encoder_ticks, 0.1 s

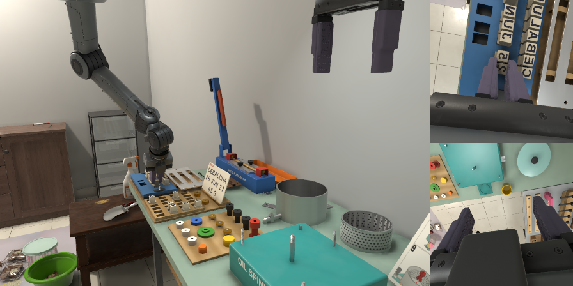R joints -27 118 4 127 -55 5 137, 339 -412 460, 0 0 -100, 0 -100 0, 94. L joints -1 37 -54 82 -12 -75 -23, 236 349 62, 0 50 -87, 100 0 0, 16. Torso joints 733. Base. Camera -26 -740 455, 41 88 -23, 90 -43 -2
1739,3392,2092,3494,1424,2109,3602,94,2032,2474,1429,2982,1906,1195,1790,16,733,0,0,2048

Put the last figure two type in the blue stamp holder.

1739,3392,2092,3494,1424,2109,3602,94,2034,2471,1426,2975,1908,1199,1789,10,733,0,0,2048
